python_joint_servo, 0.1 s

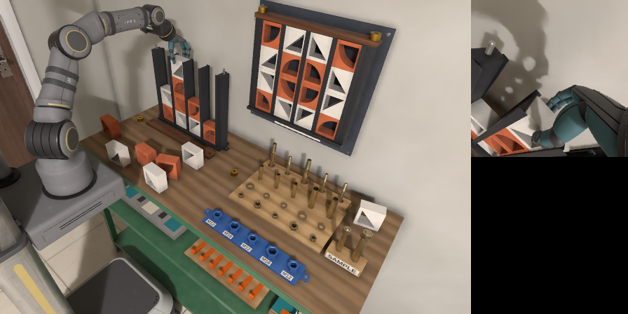R joints -38 39 -41 62 21 48 4, 643 129 1120, 4 -2 -100, 100 -1 4, 45, tips 12 11 104, 17 68 106, 3 68 105. Torso joints 579. Base. Camera -175 -780 1599, 63 46 -63, 62 -78 4
arm.servo_j([-0.658, 0.673, -0.716, 1.083, 0.363, 0.838, 0.062])
arm.gripper.move(0.045)
arm.move_thumb(0.012, 0.011, 0.104)
arm.move_index(0.017, 0.068, 0.106)
arm.move_middle(0.003, 0.068, 0.105)
torso.move(0.579)
base.move(0.000, 0.000, 0.000)

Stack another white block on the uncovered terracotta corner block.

arm.servo_j([-0.729, 0.575, -0.751, 1.161, 0.309, 0.857, 0.079])
arm.gripper.move(0.063)
arm.move_thumb(0.013, 0.002, 0.104)
arm.move_index(0.017, 0.077, 0.106)
arm.move_middle(0.003, 0.078, 0.105)
